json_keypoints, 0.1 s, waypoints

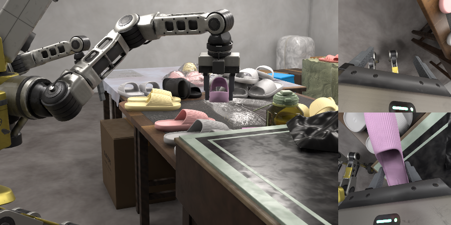R 267 -610 920, 14 4 -99, 29 -96 1, 56. L 407 -51 835, 1 -20 -98, -23 -95 19, 110. Camera -808 -991 1153, 87 44 -24, 45 -89 -1
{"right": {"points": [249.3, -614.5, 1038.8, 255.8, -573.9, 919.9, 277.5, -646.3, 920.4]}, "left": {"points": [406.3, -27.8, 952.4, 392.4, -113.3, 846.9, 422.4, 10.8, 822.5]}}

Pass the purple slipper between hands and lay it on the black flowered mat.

{"right": {"points": [293.1, -565.8, 1038.3, 290.8, -524.9, 920.6, 324.8, -583.2, 919.0]}, "left": {"points": [415.7, -2.1, 960.6, 386.5, -103.7, 874.2, 446.7, 1.8, 827.7]}}
